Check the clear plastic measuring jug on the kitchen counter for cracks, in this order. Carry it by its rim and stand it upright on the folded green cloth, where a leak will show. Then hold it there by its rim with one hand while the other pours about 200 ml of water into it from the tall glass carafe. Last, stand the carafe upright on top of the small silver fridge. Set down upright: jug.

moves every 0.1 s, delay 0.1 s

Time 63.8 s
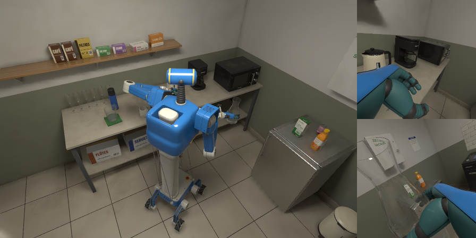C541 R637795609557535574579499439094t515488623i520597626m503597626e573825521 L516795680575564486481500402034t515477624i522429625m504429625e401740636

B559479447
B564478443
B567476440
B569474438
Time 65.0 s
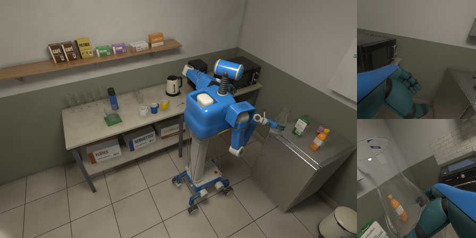C541 R729795571586535537540499408094t515488623i520597626m503597626e629825525 L658795692559564451436499423034t515477624i522429625m504429625e535740709

B549483456
B543486462
Rt505535505i499477502m501480498 B536488468
B528490475
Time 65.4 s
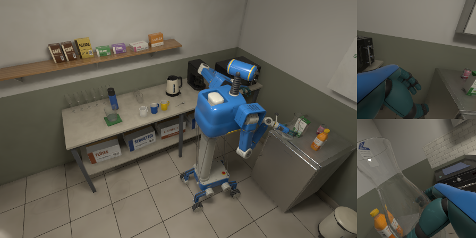C541 R746796556590535527529499404094t515488623i520597626m503597626e642825522 L690795684552564444428499431034t515477624i522429625m504429625e569740716

B521493481
B512496489
hold
Rt503535505
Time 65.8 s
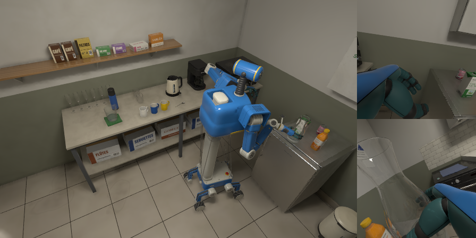C541 R751796550590535524526499403094t516487623i519597626m503596626e645825521 L700795681550565443425500434034t515477624i522429625m504429625e580740717

hold
hold
hold
Rt502535505
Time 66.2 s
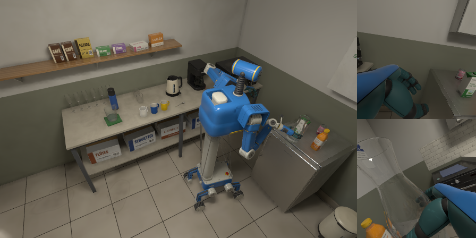C541 R750795551591535524526499403095t516487623i519597626m503596626e646825520 L698795681551564442425500434034t515477624i522429625m504429625e580740717

hold
hold
hold
hold
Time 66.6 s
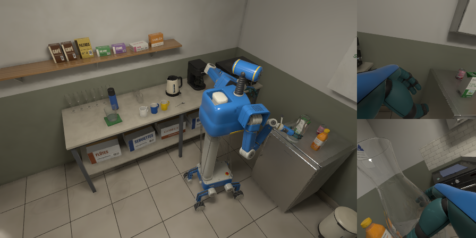C541 R750795551591535524526499403095t515487623i519597626m503596626e646825520 L699795681551564443425500434034t515477624i522429625m504429625e580740717

hold
R505502502500499500500
R512508506500498500500
R522516512500497499500
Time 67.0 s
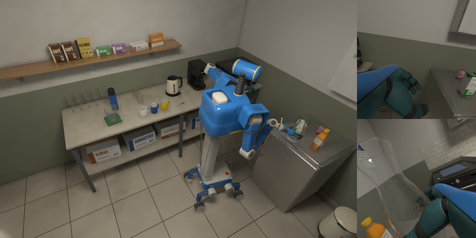C541 R752797552590535525527498404095t515487623i519597626m503596626e647825521 L699795681551564443425500434034t515477624i522429625m504429625e580740717

R528521516500496499500e516499502
R534525519500494499500t502534505e520498502
R537527520500494499500e523498503
R538528520501494499500e524498506
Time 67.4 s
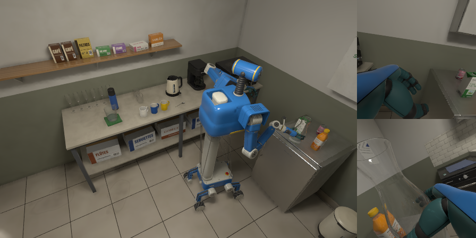C541 R765807559589534530533498406095t514487623i519597626m502596626e653824522 L699795681551564443425500434034t515477624i522429625m504429625e580740717

R538528521501494499500e526497507
R538528521500494500500e527496508
R538528521500494499500e528494509
R537527520500494499500
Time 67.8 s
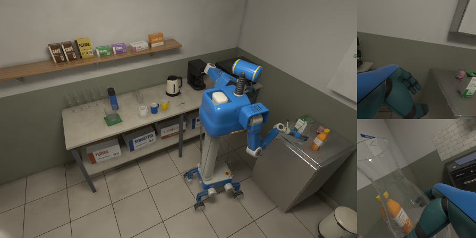C541 R780819568587533537540498408095t514487623i519597626m502596626e664823525 L699795681551564443425500434034t515477624i522429625m504429625e580740717

R535526520500494499500
R530523517500495500500
R524520513501497500500
R518518509
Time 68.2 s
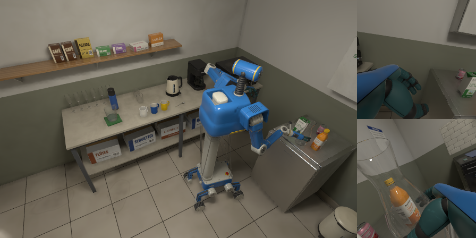C541 R793829575584533542546497411095t514487623i519597626m502596626e673821531 L699795681551564443425500434034t515477624i522429625m504429625e580740717

R514516507
R509512504
R504509502
R501507500
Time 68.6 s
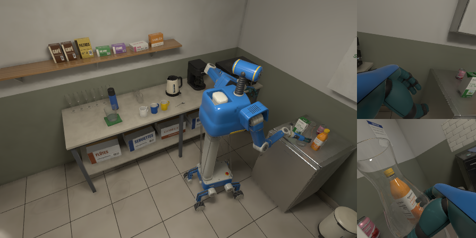C541 R797835578584532543546498411095t514487623i519597626m502596626e676819534 L699795681551564443425500434034t515477624i522429625m504429625e580740717

R499506499
R498502499
hold
R498497499
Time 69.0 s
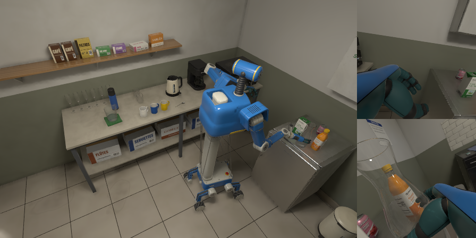C541 R798838578584532543546498411095t514487623i519597626m502596626e676819535 L699795681551564442425500434034t515477624i522429625m504429625e580740717

hold
hold
Rt504533505i500476502
hold
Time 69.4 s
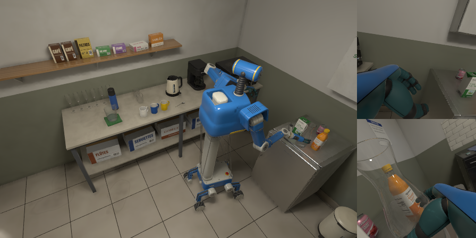C541 R798838578584532543546498411094t514487623i519597626m502596626e676819535 L699795681551564442425500434034t515477624i522429625m504429625e580740717

R499497498
Re504499496
hold
hold
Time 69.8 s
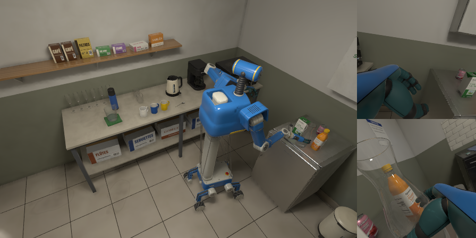C541 R798838578584532543546498411094t515487623i519597626m502596626e677819534 L699795681551564442425500434034t515477624i522429625m504429625e580740717

hold
hold
R498498499
R498500499
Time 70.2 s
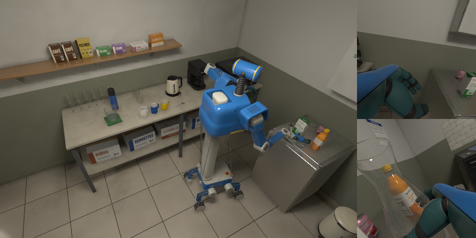C541 R798838578584532543546498411094t515487623i519597626m502596626e677819534 L699795681551564442425500434034t515477624i522429625m504429625e580740717

hold
R499502499t502525505i500482502m502485499
Rt500508502i500494501m501495500
Rt499499499i500501500m500501500
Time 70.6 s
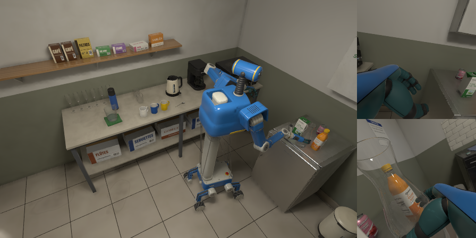C541 R798839578584532543546498411096t517486623i520598625m503597626e678819534 L699795681551564442425500434034t515477624i522429625m504429625e580740717

Rt498496498i499503500m499503500
Rt498494497i499503500m499505500
Rt499490494i500515493m500515496
Rt498493495i501516491m501516494
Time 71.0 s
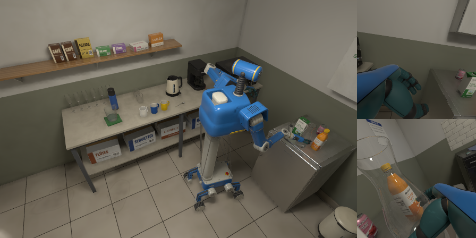C541 R798839578584532543546498411096t515480619i520605624m502604625e677819534 L699795681551564442425500434034t515477624i522429625m504429625e580740717

R499499499t501498499
R498498498t499501500i501504498m501505497
R492497495i501498501
R485496491t499500500
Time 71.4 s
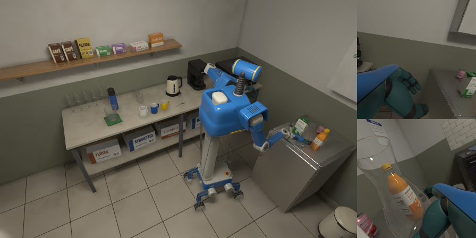C541 R797839578584532543546498411096t515478618i521617618m504615620e677819534 L699795681551564442425500434034t515477624i522429625m504429625e580740717

R479495488t501500500i500498501
R475493486t503500500
R472491484t501500500
R469489482
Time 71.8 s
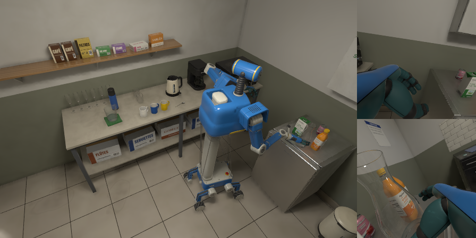C541 R788837573584533543546498411096t516479618i521615619m504615620e668822528 L699795681551564442425500434034t515477624i522429625m504429625e580740717

R464486480t499500500e468505476
R458483478e464504473
R457482478e463502473
R461483479
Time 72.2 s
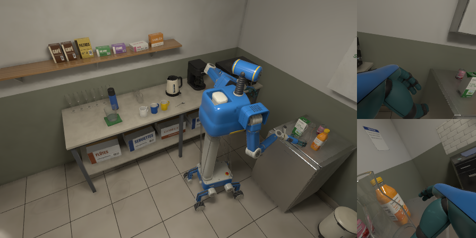C541 R774832565584533543546498411096t515479618i521615619m504615620e655824519 L699795681551564442425500434034t515477624i522429625m504429625e580740717

R470487484
R479491488
R489495494
hold
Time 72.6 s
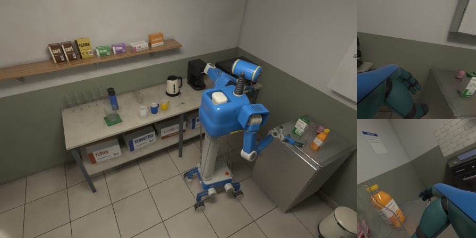C541 R765828560584533543546498411096t515479618i521615619m504615620e646824514 L698795681551564442425500434034t515477624i522429625m504429625e580740717

hold
hold
hold
hold
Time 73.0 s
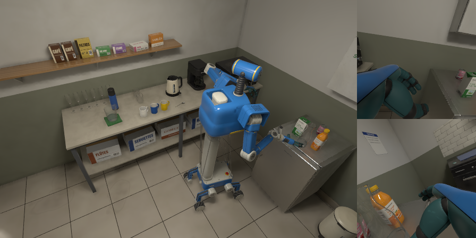C541 R765828561584532543546498411096t515479618i521615619m504615620e646824514 L699795681551564442425500434034t515477624i522429625m504429625e580740717

hold
R500500499
hold
hold
